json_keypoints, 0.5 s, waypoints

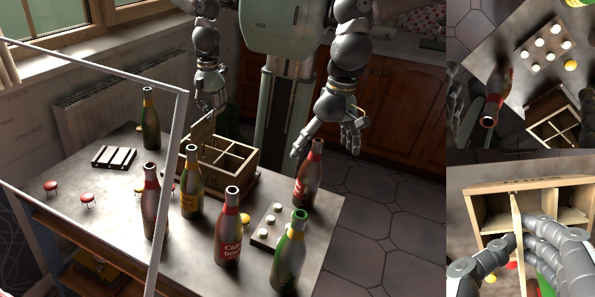R 433 -73 205, 0 9 -100, 0 100 9, 0, tips 0 -11 144, 23 7 146, 0 6 147, -23 6 146. L 541 300 276, 1 0 -100, 72 -70 1, 126, tips 0 76 145, 23 -74 147, 0 -74 147, -23 -74 147. Base. Camera 1217 378 702, -73 -37 -57, -48 87 5
{"right": {"points": [433.0, -83.8, 324.8, 433.0, -82.9, 204.4, 433.1, -62.9, 206.2], "thumb": [0.0, -10.9, 144.1], "index": [23.0, 6.5, 146.0], "middle": [0.0, 6.1, 146.8], "ring": [-23.0, 6.2, 146.3]}, "left": {"points": [540.6, 300.6, 396.4, 593.6, 249.1, 277.0, 489.0, 351.0, 275.9], "thumb": [0.0, 75.7, 144.9], "index": [23.0, -74.0, 146.6], "middle": [0.0, -74.0, 146.6], "ring": [-23.0, -74.0, 146.6]}, "base": [0.0, 0.0, 0.000]}

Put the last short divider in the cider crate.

{"right": {"points": [432.3, -88.8, 314.4, 432.4, -83.6, 194.0, 432.3, -63.2, 196.7], "thumb": [0.0, 18.8, 125.3], "index": [23.0, -8.7, 138.3], "middle": [0.0, -12.8, 137.7], "ring": [-23.0, -9.7, 137.9]}, "left": {"points": [540.6, 299.7, 396.6, 593.6, 248.3, 277.2, 489.0, 350.2, 276.1]}, "base": [-0.3, 0.2, 0.000]}
